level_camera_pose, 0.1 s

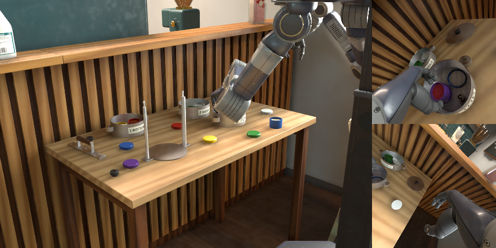R 474 324 1748, 0 100 0, -68 0 73, 53, tips 15 13 124, 24 81 125, 6 81 125, -10 40 66, -22 39 59. L 149 527 1581, 0 100 0, 52 0 -85, 52, tips 14 -13 124, 23 -81 125, 6 -80 125, -10 -43 56, -22 -42 51. Base. Camera 579, -1 34 94, 100 2 0
R618581687500600500432500573053t500500500i500500500m500500500r500500500l500500500 L537632645500600500552500415052t500500500i500500500m500500500r500500500l500500500 B500500500

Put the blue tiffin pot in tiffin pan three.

L540625645500600500553500415052i500501500r500502503l500501502
